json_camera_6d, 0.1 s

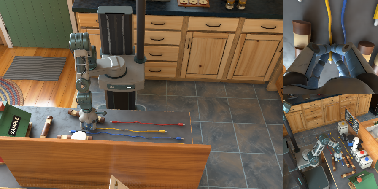R -306 193 1708, -1 69 73, -76 47 -45, 8, tips 0 -10 158, 12 0 159, 0 17 156, -19 0 156. Base. Camera 1401, 1 -68 -73
{"arm": {"position": [-0.306, 0.193, 1.708], "rotation": [0.656, 0.552, -0.515, -0.755, 0.474, -0.453], "gripper": 0.008, "thumb": [0.000, -0.010, 0.158], "index": [0.012, 0.000, 0.159], "middle": [0.000, 0.017, 0.156], "ring": [-0.019, 0.000, 0.156]}, "base": [0.000, 0.000, 0.000]}

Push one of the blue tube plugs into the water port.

{"arm": {"position": [-0.306, 0.193, 1.708], "rotation": [0.656, 0.553, -0.514, -0.755, 0.474, -0.453], "gripper": 0.000, "thumb": [0.000, 0.011, 0.145], "index": [-0.016, 0.000, 0.139], "middle": [0.000, -0.007, 0.141], "ring": [0.007, 0.000, 0.141]}, "base": [0.000, 0.000, -0.001]}
